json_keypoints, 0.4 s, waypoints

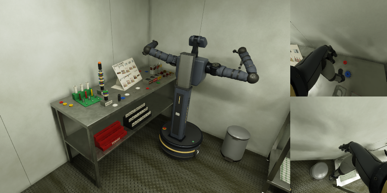R 331 -430 1084, 0 0 -100, 87 -50 0, 96, tips 15 -12 123, 21 106 124, 4 106 125, -13 107 122, -28 104 102. L 248 751 1051, 34 25 -91, 62 -79 1, 30, tips 16 -16 107, 16 -78 107, 6 -43 74, -10 -40 66, -21 -39 60. Base. Camera -1626 -654 1613, 71 54 -46, 61 -79 2
{"right": {"points": [330.8, -429.6, 1204.2, 280.3, -400.6, 1084.3, 380.7, -458.6, 1084.1], "thumb": [14.9, -12.1, 123.1], "index": [21.1, 105.6, 124.2], "middle": [3.9, 106.3, 125.3], "ring": [-12.5, 106.7, 121.6], "little": [-28.1, 104.4, 102.2]}, "left": {"points": [207.6, 720.1, 1159.4, 263.4, 730.9, 1050.8, 232.3, 770.4, 1050.4], "thumb": [15.8, -15.5, 107.0], "index": [16.1, -78.2, 107.2], "middle": [6.3, -43.3, 73.9], "ring": [-9.9, -40.3, 66.2], "little": [-21.5, -38.9, 59.5]}, "base": [0.0, 0.0, 0.000]}

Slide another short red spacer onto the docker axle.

{"right": {"points": [331.0, -429.5, 1204.1, 280.5, -400.6, 1084.2, 381.0, -458.6, 1084.0], "thumb": [14.9, -12.0, 123.1]}, "left": {"points": [218.8, 776.1, 1054.1, 261.9, 812.2, 945.2, 216.2, 832.4, 945.2], "thumb": [15.7, -15.2, 106.5], "index": [16.1, -78.6, 107.3], "middle": [6.3, -43.5, 73.6], "ring": [-10.0, -40.3, 66.3], "little": [-21.1, -38.8, 58.7]}, "base": [-0.3, 0.0, 0.000]}
